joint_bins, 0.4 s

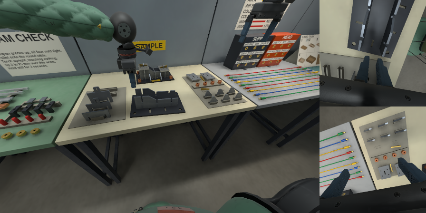R joints 153 68 -131 102 -66 104 -151, 643 -533 290, 0 0 -100, 0 100 0, 110. L joints 123 35 -107 120 -65 80 -11, 597 37 135, 0 0 -100, -100 0 0, 17. Torso joints 477. Camera 143 -16 389, 73 -11 -67, -16 -99 0

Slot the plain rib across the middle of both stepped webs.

128 128 128 128 128 128 128 255 136 166 123 153 125 138 124 39 128
